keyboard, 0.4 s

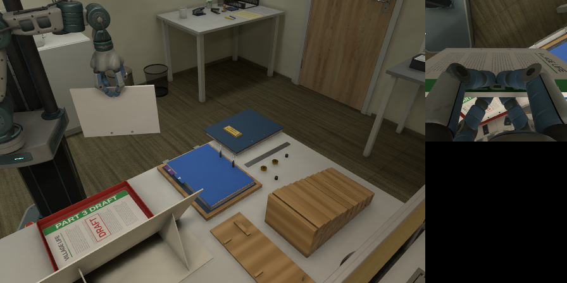R -364 514 1012, 0 100 0, 78 0 -63, 9, tips 0 -14 155, 14 0 155, 0 14 155, -14 0 155. Base. Camera 1597, 0 59 81, 100 1 0

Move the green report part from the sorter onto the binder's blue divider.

> a4 r3 s16 e16 x9
